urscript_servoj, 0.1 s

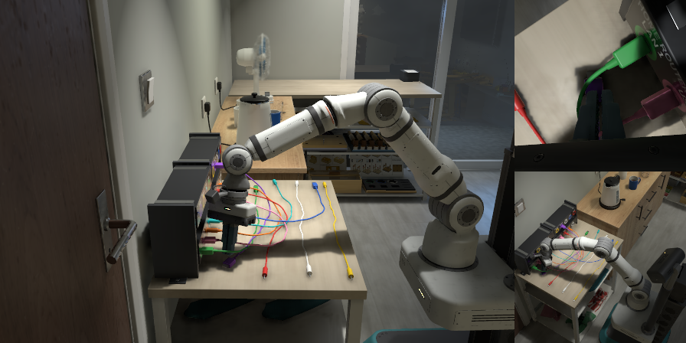R joints -11 35 78 13 58 -57, 692 162 37, 12 22 -97, 88 -48 -1, 3. Torso joints 275. Base. Camera 637 1154 624, -2 -93 -36, -100 2 -1
servoj([-0.1838, 0.6184, 1.3685, 0.2352, 1.0086, -0.9931])
rq_move(247)
set_torso([0.275])
set_base([0.000, 0.000, 0.0000])

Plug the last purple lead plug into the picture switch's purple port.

servoj([-0.1920, 0.6105, 1.3907, 0.2318, 0.9901, -0.9877])
rq_move(239)
